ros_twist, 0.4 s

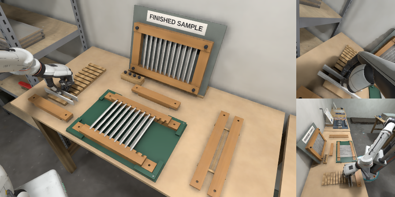R 349 543 40, -1 -1 -100, 90 43 -2, 8, tips 21 52 176, 34 81 178, 9 81 178, -14 57 94, -30 56 85. Base. Camera 283 -320 736, 40 58 -71, 82 -57 0

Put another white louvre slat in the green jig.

twist: {linear: {x: 0.000, y: -0.001, z: -0.001}, angular: {x: 0.00, y: 0.00, z: 0.00}}
gripper: {position: 0.001}
thumb: {thumb_x: 0.000, thumb_y: 0.008, thumb_z: 0.000}
index: {index_x: 0.000, index_y: -0.011, index_z: 0.000}
middle: {middle_x: 0.000, middle_y: -0.013, middle_z: 0.000}
ring: {ring_x: 0.000, ring_y: 0.000, ring_z: 0.000}
little: {little_x: 0.000, little_y: 0.000, little_z: 0.000}
cmd_vel: {linear: {x: 0.000, y: 0.000}, angular: {z: 0.000}}
